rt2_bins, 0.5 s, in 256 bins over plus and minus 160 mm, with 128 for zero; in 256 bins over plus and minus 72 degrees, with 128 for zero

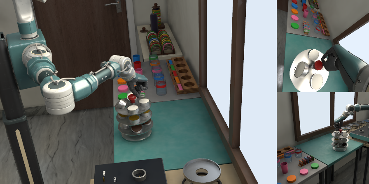R 437 -259 995, 0 0 -100, 81 59 0, 0, tips 8 50 120, 15 61 125, 7 43 72, -10 40 64, -22 39 58. Base. Camera 23 -1631 1745, 26 85 -46, 94 -34 -9

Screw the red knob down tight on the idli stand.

0 131 127 132 129 127 132 255 130 150 118 133 104 117 128 128 125 128 128 125 129 128 125 128 128 128
